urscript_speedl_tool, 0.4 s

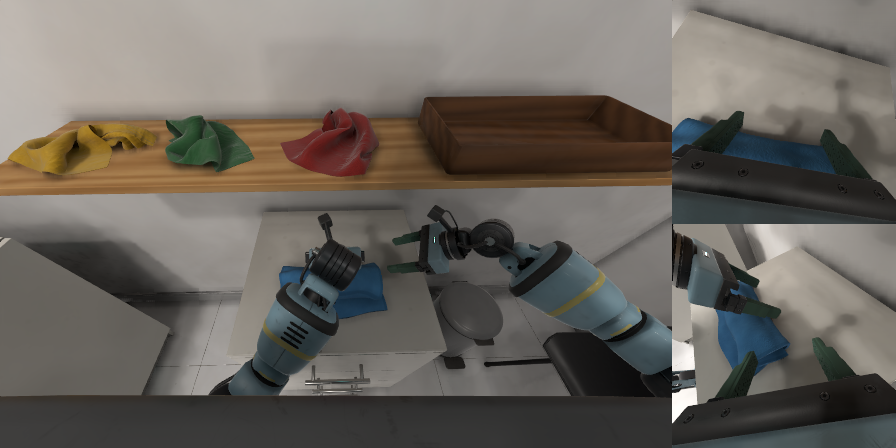R 151 481 319, -74 63 23, 30 1 95, 77. L -3 508 336, -1 79 62, 100 -1 3, 107. Base. Head 0 49. Camera 1323, 0 75 66, 100 0 0

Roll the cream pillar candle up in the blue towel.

speedl(in_tool([0.000, 0.000, 0.000, 0.00, 0.00, 0.00]), a=5) # right
rq_move(77) # right
speedl(in_tool([0.012, -0.001, -0.035, 0.00, 0.00, 0.00]), a=5) # left
rq_move(6) # left
set_base([0.000, 0.000, 0.000])
set_head([0.00, 0.00])
